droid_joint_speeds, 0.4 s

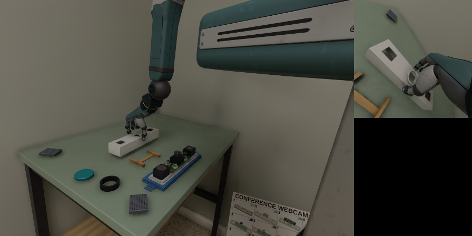R joints -14 68 109 -35 -18, 543 126 858, 9 -17 -98, 88 47 0, 33, tips 15 17 124, 15 84 125, 6 45 63. Torso joints 841. Base. Camera -107 387 1133, 79 -55 -26, -55 -83 8

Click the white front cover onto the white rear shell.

[0.00, -0.03, 0.02, 0.01, 0.00, 0.82, 0.000, 0.000, 0.000, 0.000, 0.000, 0.000, 0.000, 0.000, 0.000, 0.022, 0.000, 0.000, 0.000]
